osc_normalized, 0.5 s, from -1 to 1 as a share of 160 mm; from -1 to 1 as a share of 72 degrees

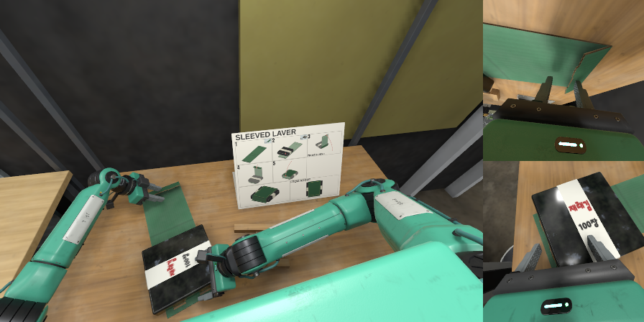R 311 53 52, 11 65 -75, 99 -5 10, 94. L 654 177 37, 14 -57 -81, 98 20 3, 44. Base. Camera 129 -21 736, 65 -17 -74, -26 -97 0

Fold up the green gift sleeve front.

[0.000, 0.000, 0.000, 0.000, 0.000, 0.000, -0.71, 0.280, 0.074, -0.009, 0.005, -0.027, 0.005, 0.53, 0.000, 0.000, 0.000]
